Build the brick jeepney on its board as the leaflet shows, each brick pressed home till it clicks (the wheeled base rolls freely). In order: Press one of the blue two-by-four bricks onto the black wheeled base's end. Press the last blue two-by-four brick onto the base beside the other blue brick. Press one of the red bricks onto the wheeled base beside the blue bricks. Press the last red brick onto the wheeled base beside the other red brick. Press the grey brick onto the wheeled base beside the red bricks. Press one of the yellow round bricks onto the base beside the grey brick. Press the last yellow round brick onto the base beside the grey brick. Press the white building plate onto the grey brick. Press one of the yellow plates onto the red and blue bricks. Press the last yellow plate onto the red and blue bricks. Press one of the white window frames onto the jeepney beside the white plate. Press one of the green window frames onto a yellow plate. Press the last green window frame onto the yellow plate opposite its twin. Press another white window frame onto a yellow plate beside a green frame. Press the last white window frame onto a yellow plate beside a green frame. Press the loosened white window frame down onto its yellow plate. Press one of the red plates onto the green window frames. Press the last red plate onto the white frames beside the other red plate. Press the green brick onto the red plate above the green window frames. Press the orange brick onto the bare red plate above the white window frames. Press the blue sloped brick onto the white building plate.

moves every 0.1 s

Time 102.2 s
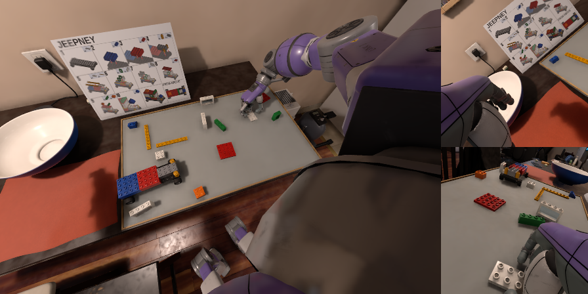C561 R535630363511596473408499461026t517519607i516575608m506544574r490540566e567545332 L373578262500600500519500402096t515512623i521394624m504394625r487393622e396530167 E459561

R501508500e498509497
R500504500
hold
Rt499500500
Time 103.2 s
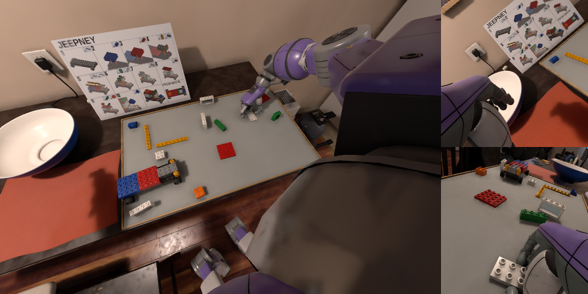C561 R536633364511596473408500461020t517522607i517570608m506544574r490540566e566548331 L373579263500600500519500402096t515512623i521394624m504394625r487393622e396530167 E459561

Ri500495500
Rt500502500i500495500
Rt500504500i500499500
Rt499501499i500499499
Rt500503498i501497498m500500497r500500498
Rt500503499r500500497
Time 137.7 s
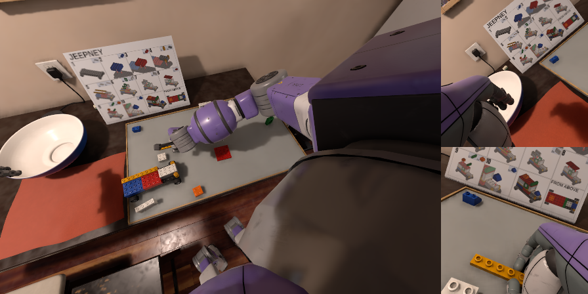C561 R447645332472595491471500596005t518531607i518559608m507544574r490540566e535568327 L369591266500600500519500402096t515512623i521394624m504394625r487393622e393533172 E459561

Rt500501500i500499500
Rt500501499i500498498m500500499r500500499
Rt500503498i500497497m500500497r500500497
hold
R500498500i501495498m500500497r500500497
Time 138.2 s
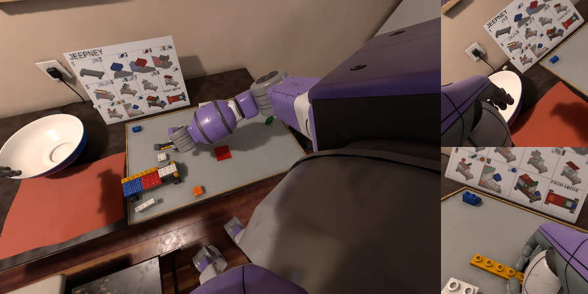C561 R447645332472596491471500596004t518533606i518559608m507544572r490540564e535568328 L369591266500600500519500402096t515512623i521394624m504394625r487393622e393533172 E459561

R500495500t500503499m500500497r500500497
R500491500m500500497
R500489500m500500497r500500497
R500486500
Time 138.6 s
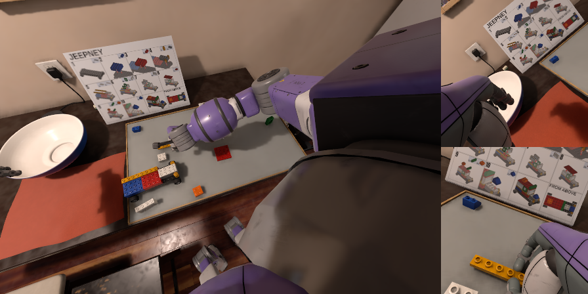C561 R447642332472595491471500596004t518533607i518559608m507544568r490540560e535567328 L369591266500600500519500402096t515512623i521394624m504394625r487393622e393533172 E459561

R500483500m500500497r500501498
R500486500
hold
R500499500m500501499r500501499
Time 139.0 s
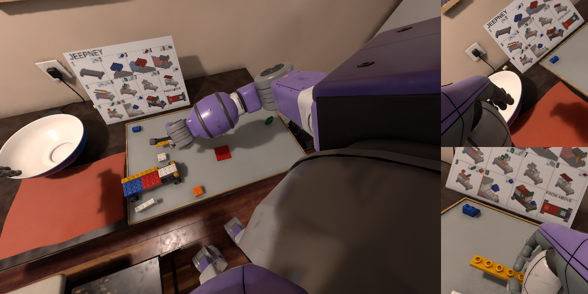C561 R447637332472596491471500596004t518533607i518559608m507544565r490541558e536565330 L369591266500600500519500402096t515512623i521394624m504394625r487393622e393533172 E459561

hold
hold
R498488494e498493504
R496476487500499500500
R491473474500498500500
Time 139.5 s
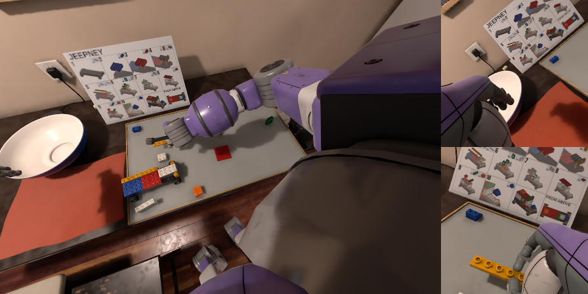C561 R446632329471595491471500596004t518533607i518559608m507545564r490542558e536563331 L369591266500600500519500402096t515512623i521394624m504394625r487393622e393533172 E459561

R488480463499497500500
R485485454498497500500e478506494
R485491452498497500500e474508492
R484495451499497500500e472511488
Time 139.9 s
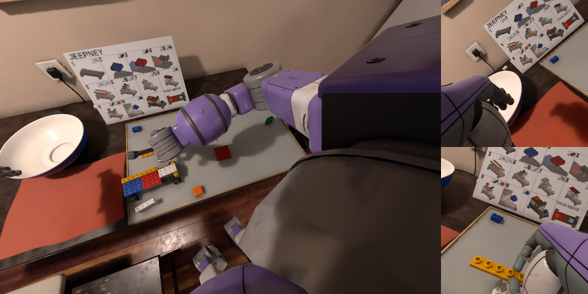C561 R440625311472595488467502594004t518533607i518559608m507545564r490542558e528565329 L369591266500600500519500402096t515512623i521394624m504394625r487393622e393533172 E459561

R484499451499497500500e471513485
R485501453499497501500e472513483
R486503454498497501500e473514482
R488504463498497500500e478512483
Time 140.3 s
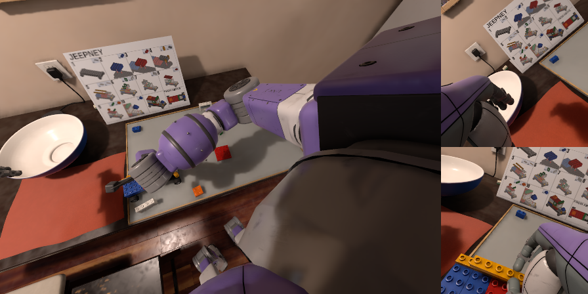C561 R434625291471595485463503593004t518533607i518559608m507545564r490542558e516571322 L369591266500600500519500402096t515512623i521394624m504394625r487393622e394533172 E459561

R490507470499497500500e483510484
R493509480e489508488
R496510488e494506491
R498507494
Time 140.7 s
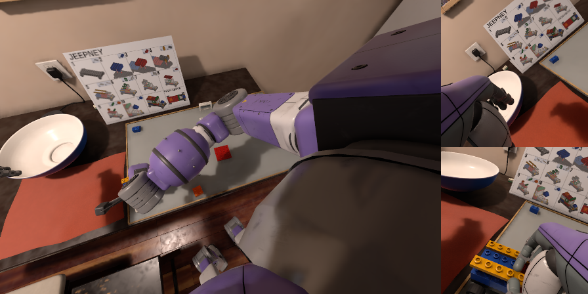C561 R431629281472595484460504592004t518533607i518559608m507545564r490542558e510574316 L369591266500600500519500402096t515512623i521394624m504394625r487393622e394533172 E459561

hold
hold
hold
hold
R501501502500500501500
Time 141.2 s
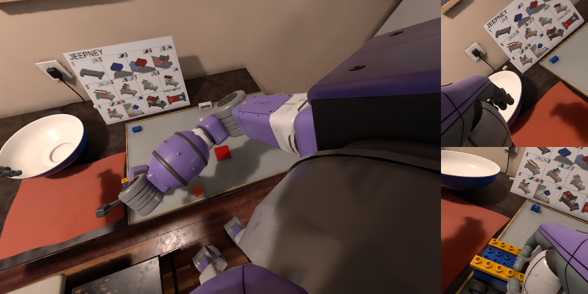C561 R430629281471594484460504592004t518533607i518559608m507545564r490542558e510575316 L369591266500600500519500402096t515512623i521394624m504394625r487393622e393533172 E459561

R502503503
R502503503
R501503501
hold
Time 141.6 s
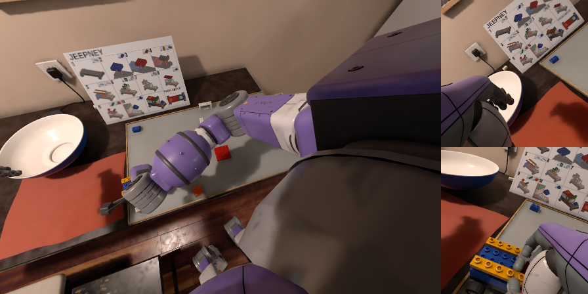C561 R431631282471594484460503592004t518533607i518559608m507545564r490542558e511575316 L369591266500600500519500402096t515512623i521394624m504394625r487393622e393533172 E459561

hold
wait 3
R500502500
R499503500
R499503501
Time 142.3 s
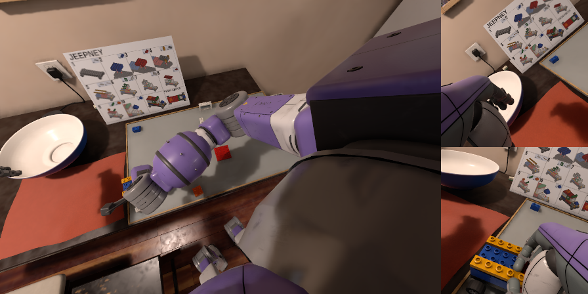C561 R431631282471594484460503592004t518533607i518559608m507545564r490542558e511575316 L369591266500600500519500402096t515512623i521394624m504394625r487393622e393533172 E459561

hold
R501501500
R501501499
R500501500
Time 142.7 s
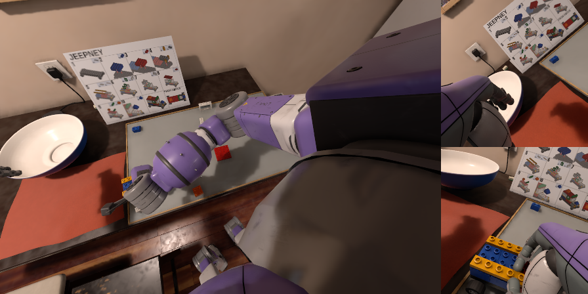C561 R431632282471594484460503592004t518533607i518559608m507545564r490542558e511576316 L369591266500600500519500402096t515512623i521394624m504394625r487393622e393533172 E459561

R500501501
R500502501
R500502500
R500503500
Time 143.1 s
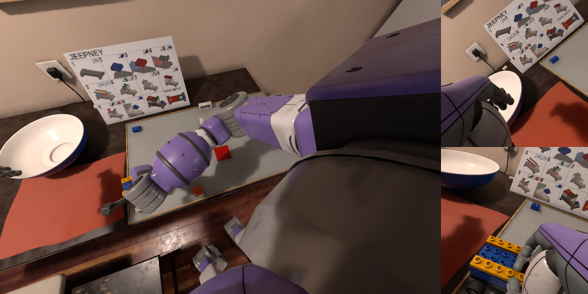C561 R431632282471594484460503592004t518533607i518559608m507545564r490542558e511576316 L369591266500600500519500402096t515512623i521394624m504394625r487393622e393533172 E459561

R500504500
hold
hold
hold
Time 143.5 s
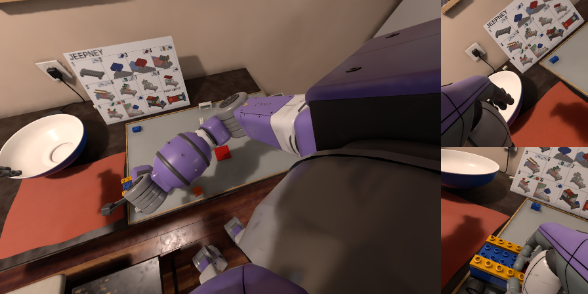C561 R431632282471594484460503592004t518533606i518559608m507545564r490542558e511576315 L369591266500600500519500402096t515512623i521394624m504394625r487393622e393533172 E459561

R500502500t500502499i500498499
R500500500t500500501i500499500 L500500500
Rt500499500i500501500
Rt500498500i500502500
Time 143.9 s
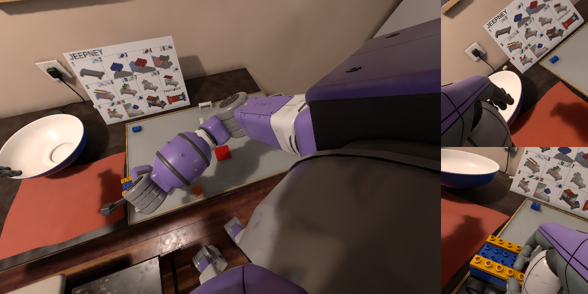C561 R431632282471594484460503592005t518532606i518560608m507545564r490542558e511576315 L369591266500600500519500402096t515512623i521394624m504394625r487393622e393533172 E459561

Rt500497501i500503500
Rt500496501i500503500
Rt499496500i499505500m500499504r500499503
Rt499498499m500500506r500499505
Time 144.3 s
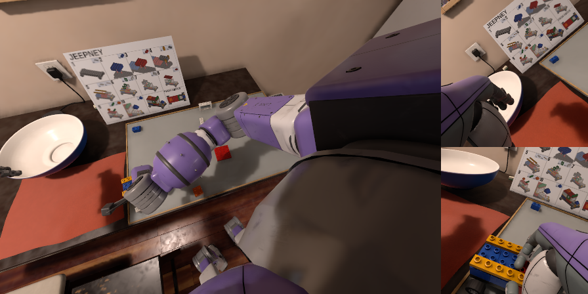C561 R431632282471594484460503592012t518527607i518564608m507544567r490541559e511576315 L369591266500600500519500402096t515512623i521394624m504394625r487393622e393533172 E459561

Rm500500506r500499506
Ri500501500m500500505r500499505
Rm500499504
R499497500503500495500
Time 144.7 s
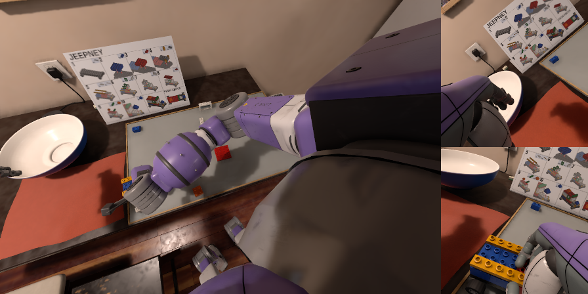C561 R431632282472595484460503592012t517527606i517566608m507544573r490540565e511576315 L369591266500600500519500402096t515512623i521394624m504394625r487393622e393533172 E459561

R498494499506500489500r500500501
R497493499507500487500e474491493
R497493499507500486500e474490492
R498493499508500486500e475491490
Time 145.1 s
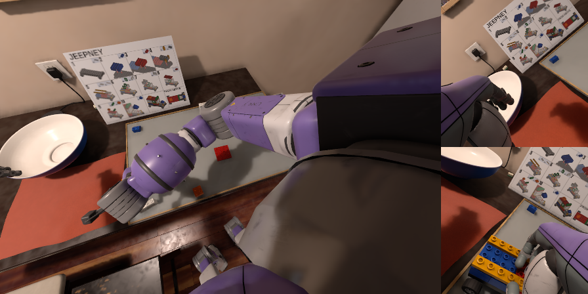C561 R431629282490599494461501592012t517527606i517566608m507543574r490540566e502573312 L369591266500600500519500402096t515512623i521394624m504394625r487393622e394533172 E459561

R499494497507500487500
R504497492504500492500
R509499487
R508503490
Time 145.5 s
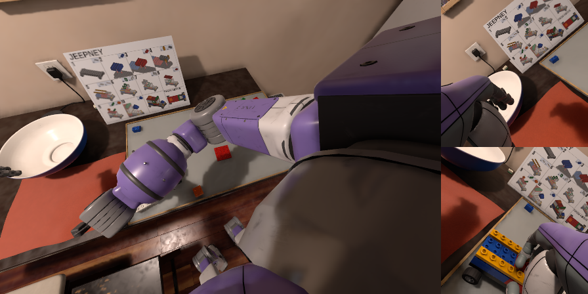C561 R433628278500600499461500592012t517527606i517566608m507543574r490540566e497572308 L369591266500600500519500402096t515512623i521394624m504394625r487393622e394533172 E459561

R503507496
R500510499
R500512499
R501515499
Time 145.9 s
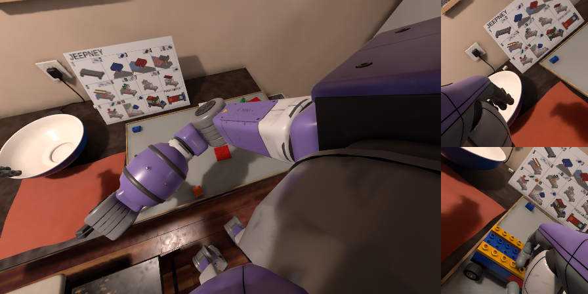C561 R433631278499600500461499592011t517527606i518564605m507543574r490540566e497573307 L369591266500600500519500402096t515512623i521394624m504394625r487393622e393533172 E459561

R502517499i499502503
R502515499i499503504
Ri498503506
Ri498504507
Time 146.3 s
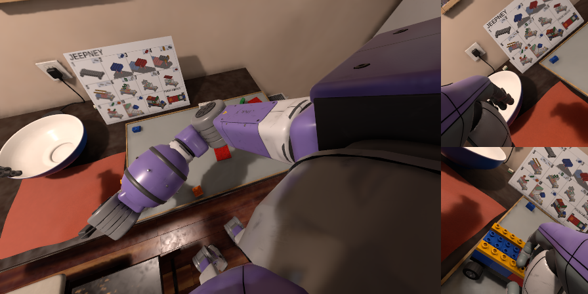C561 R432632279498600501461498592011t517527606i518564603m507543574r490540566e497574307 L369591266500600500519500402096t515512623i521394624m504394625r487393622e393533172 E459561

Ri498504509
R503510498i498505509e500500500
R503503498i498506510
R503495498i498507509
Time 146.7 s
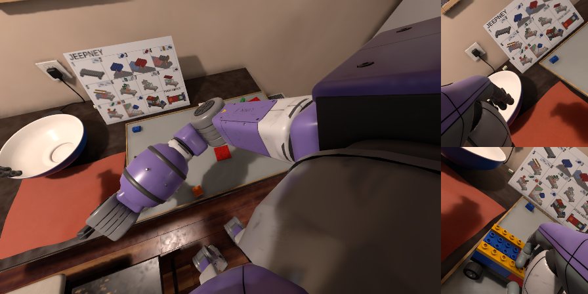C561 R433630278499600501461499592012t517527606i517565608m507543574r490540566e496573307 L369591266500600500519500402096t515512623i521394624m504394625r487393622e393533172 E459561

R502487499i498506507
R500481501499500499500
R500476501i500499498
R500478500i501496495
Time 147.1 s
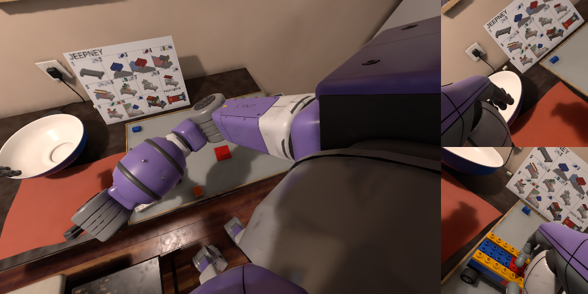C561 R433622278500600499461500592014t517527606i516569612m507543574r490540566e496571309 L369591266500600500519500402096t515512623i521394624m504394625r487393622e393533172 E459561

R500486500i501496495e496492504
R500495500
hold
R500500500
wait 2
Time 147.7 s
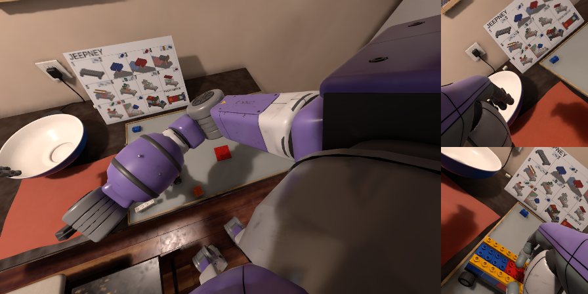C561 R434620278500600499461500592012t517527606i517566608m507543574r490540566e495569310 L369591266500600500519500402096t515512623i521394624m504394625r487393622e394533172 E459561

Rt500500501i500501502m499500501
Rt501494509i500509511m499501512
Rt500480517i499523517m498515535
Rt499468516i505533513m499537546
Rt500468507i506525505m501557536
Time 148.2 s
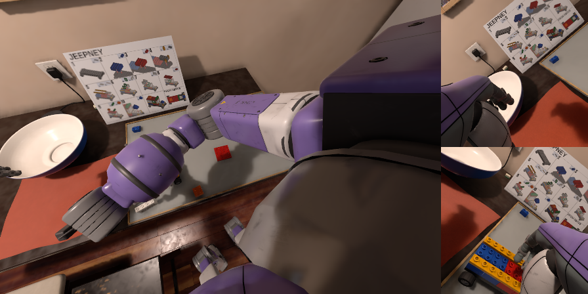C561 R434620278500600499461500592051t517508624i517591626m505557610r490540566e495569310 L369591266500600500519500402096t515512623i521394624m504394625r487393622e394533172 E459561

Rt498480499i506514499m501546516
Ri503505499m502528502
hold
hold
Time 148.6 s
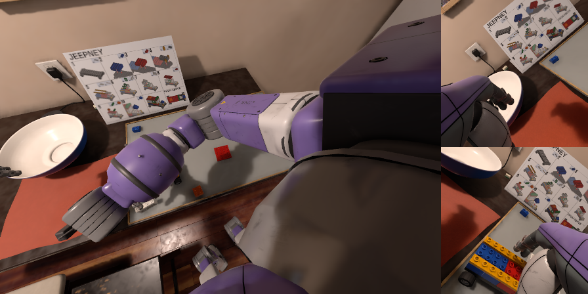C561 R434620278500600499461500592096t516488623i523604625m506605626r490540566e495569310 L369591266500600500519500402096t515512623i521394624m504394625r487393622e394533172 E459561

hold
R507500512500494500500t499508502i500497501m500497500
R515500525500487500500t499514502i500492501m500492500
R520500534500483500500t500516501i500489500m500488500
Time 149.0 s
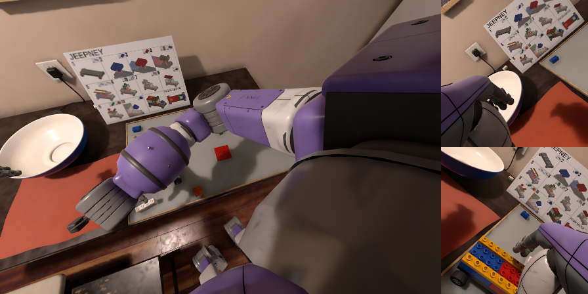C561 R438620285500600500450500586086t515498625i523597627m507601625r490540566e505566320 L369591266500600500519500402096t515512623i521394624m504394625r487393622e394533172 E459561

R521500536500482500500t500511500m500488500e541481536
R520499536500482500500t500509500i500496498m500488500e544478533
R520499536500482500500t500511500i500494499m500488500e546477529
R521499536500482500500t500513500i500489500m500488500e548477525
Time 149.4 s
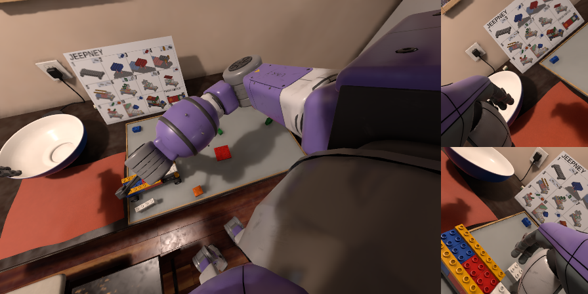C561 R445620298500600500431500572064t515510625i523590625m507587625r490540566e519559330 L369591266500600500519500402096t515512623i521394624m504394625r487393622e394533172 E459561

R522500535499482500500t500511500i500488500m500488500e548478520
R522499536499482500500t500509500i500488500m500488500e549477516
R521499536500482500500t500508500i500488500m500489500e546477511
R521499536500482500500t500503500i500493500m500495500e543476507
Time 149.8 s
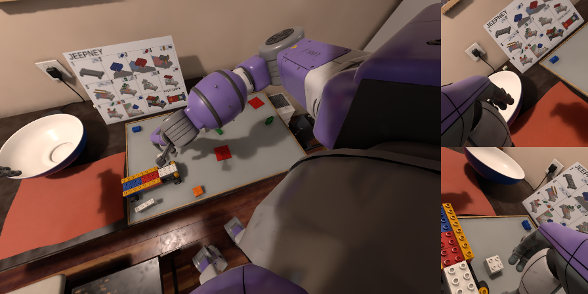C561 R454619313500600500414500551035t515523625i523574625m507571626r490540566e539549337 L369591266500600500519500402096t515512623i521394624m504394625r487393622e394533172 E459561

R521501537500482500500t500503500i500495500m500497500e539476504
R521501536499482500500t500504499m500497499
R521500536499482500500t501511497i500495499m499494498r500500498
R521500536499481500500t500500499i500499500m499500500r500500501
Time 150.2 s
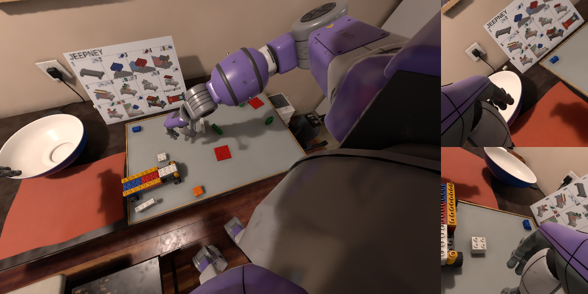C561 R463619329501600500404501526024t515529624i523568625m506566625r490540565e553539338 L369591266500600500519500402096t515512623i521394624m504394625r487393622e393533172 E459561

R520501534500482500500t500497501m500502501r500500501
R517501530500485500500e502474502
R515501526500487500500e498478502
R513501524500488500500e502491500
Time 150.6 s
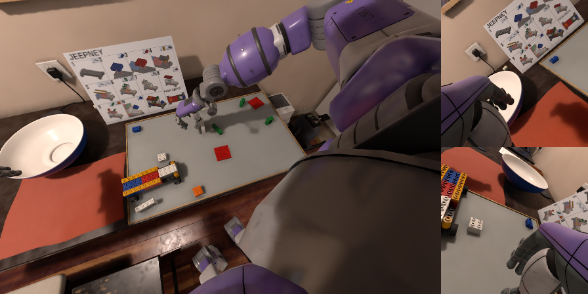C561 R471620342500600500400500504028t515526625i523568625m506568625r490540566e556529338 L369591266500600500519500402096t515512623i521394624m504394625r487393622e393533172 E459561

R513504524500488500500e510510497
R515505526500486500500e511521496
R516508524500487500500
R512509519500489501500
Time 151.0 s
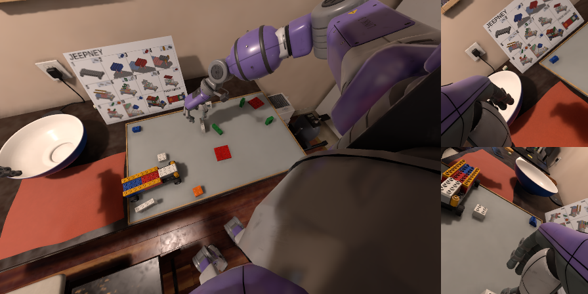C561 R478622353500600500401500484028t515526625i523568625m506568625r490540566e559537337 L369591266500600500519500402096t515512623i521394624m504394625r487393622e393533172 E459561

R507509512500493501500
R503505505
R500501501500499500500
hold
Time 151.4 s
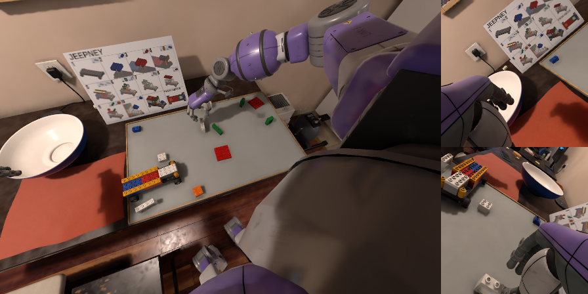C561 R479624356500600499402499479028t515526625i523568625m506568625r490540566e559539337 L369591266500600500519500402096t515512623i521394624m504394625r487393622e393533172 E459561

R500500500
hold
hold
R500510500501500499500
R501520500
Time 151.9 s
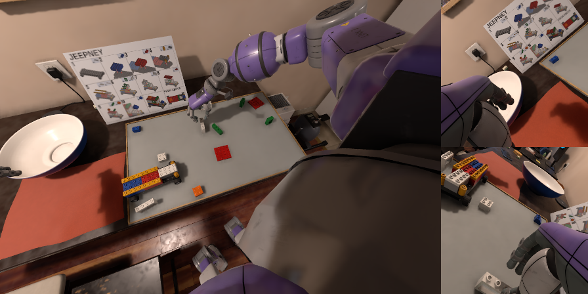C561 R479627356500600500402500479028t515526625i523568625m506568625r490540566e559539337 L369591266500600500519500402096t515512623i521394624m504394625r487393622e393533172 E459561

R501521500
R501515500
R500510500
R500508500
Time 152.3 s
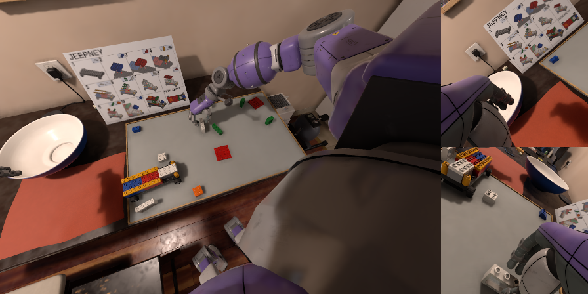C561 R479633356501600500402501479028t515526625i523568625m506568625r490540566e557543336 L369591266500600500519500402096t515512623i521394624m504394625r487393622e393533172 E459561

hold
hold
R500500500
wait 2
Rt500506500i500495500m500495500
hold
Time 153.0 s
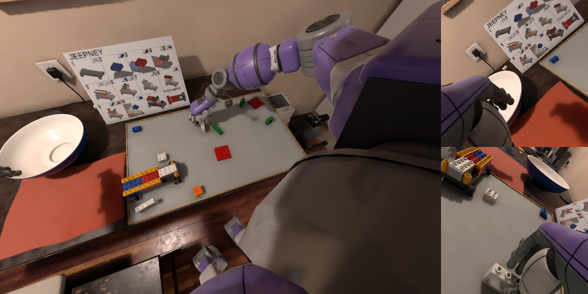C561 R479634356500600500402501479026t515527625i523567626m506567626r490540566e556544336 L369591266500600500519500402096t515512623i521394624m504394625r487393622e394533172 E459561

Rt500506500i500495500m500494500
Rt500505500i500495500m500494500
Rt500505500i500495500m500494500
Rt500503500i500494500m500499500
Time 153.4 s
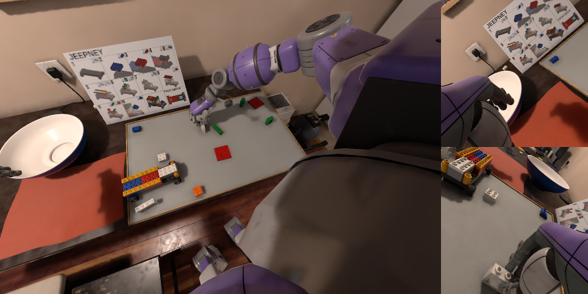C561 R479634356500600500402501479013t515532625i524561626m506560626r490540566e556544336 L369591266500600500519500402096t515512623i521394624m504394625r487393622e393533172 E459561

Rt500503499i500499500m500498499
Rt501510497i499497499m500495498r500500499
Rt501516494i499494497m499492496r500500497
Rt501519493i499491496m499491496
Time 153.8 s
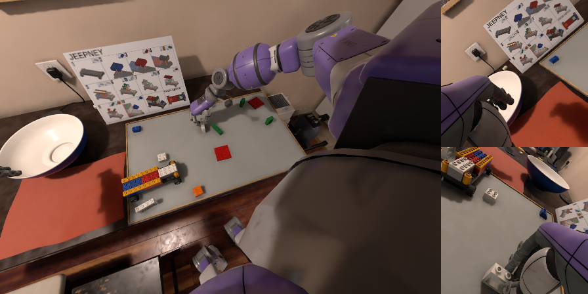C561 R479634356501600500402501479011t515534625i523560626m507560626r490540565e556544336 L369591266500600500519500402096t515512623i521394624m504394625r487393622e393533172 E459561

R500497500m499491496r500500497
R500491500r500500497
R500485500
R499480500r500500497
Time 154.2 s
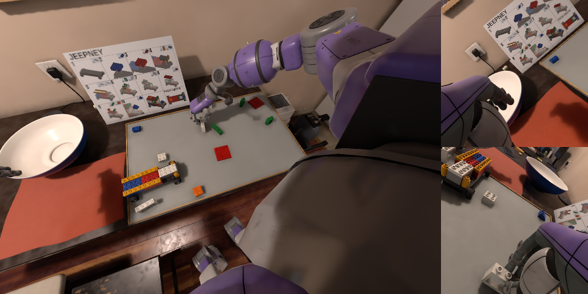C561 R479630356500600500402501479010t515534624i524560625m506560625r490540561e558542336 L369591266500600500519500402096t515512623i521394624m504394625r487393622e393533172 E459561

R500483500e504488501
R500491500r500501497e501492501
hold
hold
